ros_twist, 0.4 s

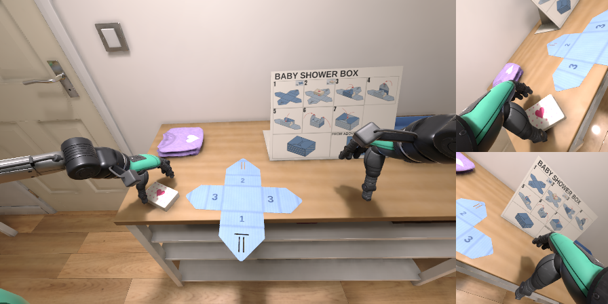R 502 -177 149, 1 0 -100, 99 15 1, 96, tips 15 -12 123, 21 106 124, 4 106 125, -13 107 122, -28 104 102. L 437 320 51, 0 0 -100, -97 25 0, 88, tips 15 4 124, 21 -99 126, 4 -99 125, -12 -99 122, -28 -99 105. Base. Camera 167 22 470, 72 21 -66, 24 -97 -4

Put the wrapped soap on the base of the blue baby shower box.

right_twist: {linear: {x: 0.000, y: 0.000, z: 0.000}, angular: {x: 0.00, y: 0.00, z: 0.00}}
right_gripper: {position: 0.096}
right_thumb: {thumb_x: 0.000, thumb_y: 0.000, thumb_z: 0.000}
right_index: {index_x: 0.000, index_y: 0.000, index_z: 0.000}
right_middle: {middle_x: 0.000, middle_y: 0.000, middle_z: 0.000}
right_ring: {ring_x: 0.000, ring_y: 0.000, ring_z: 0.000}
right_little: {little_x: 0.000, little_y: 0.000, little_z: 0.000}
left_twist: {linear: {x: -0.001, y: -0.007, z: -0.071}, angular: {x: 0.00, y: 0.00, z: 0.02}}
left_gripper: {position: 0.088}
left_thumb: {thumb_x: 0.000, thumb_y: 0.000, thumb_z: 0.000}
left_index: {index_x: 0.000, index_y: 0.000, index_z: 0.000}
left_middle: {middle_x: 0.000, middle_y: 0.000, middle_z: 0.000}
left_ring: {ring_x: 0.000, ring_y: 0.000, ring_z: 0.000}
left_little: {little_x: 0.000, little_y: 0.000, little_z: 0.000}
cmd_vel: {linear: {x: 0.000, y: 0.000}, angular: {z: 0.000}}
